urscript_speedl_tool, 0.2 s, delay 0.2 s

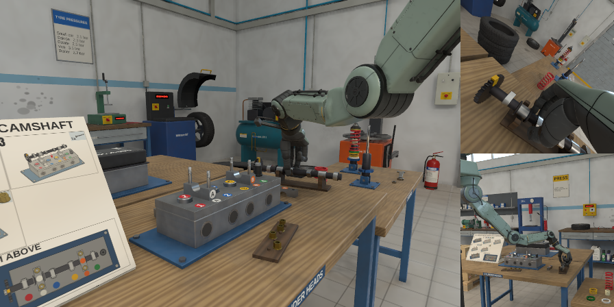R 213 234 1008, -1 100 0, 51 0 86, 27, tips 19 33 149, 31 79 150, 8 79 150, -14 48 80. Camera 1138, 0 17 99, 100 1 0

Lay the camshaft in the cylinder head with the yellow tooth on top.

speedl(in_tool([0.000, 0.000, 0.003, 0.00, 0.00, 0.00]), a=5)
rq_move(241)
set_thumb([0.013, 0.137, -0.049])
set_index([-0.006, -0.031, -0.021])
set_middle([-0.004, -0.031, -0.027])
set_ring([0.000, 0.000, -0.016])
